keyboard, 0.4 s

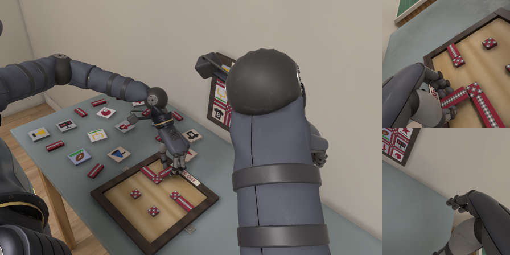R 154 343 335, 0 100 0, 78 0 62, 96, tips 15 -12 123, 21 106 124, 4 106 125, -13 107 122, -28 104 102. L -21 694 661, -7 99 -10, -73 2 69, 21, tips 15 -29 124, 24 -64 125, 6 -65 125, -10 -41 59, -22 -41 54. Camera 721, 4 62 78, 100 -7 0

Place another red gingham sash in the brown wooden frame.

L> a1 f3 i4 l4 x15 thumb -2 0 0
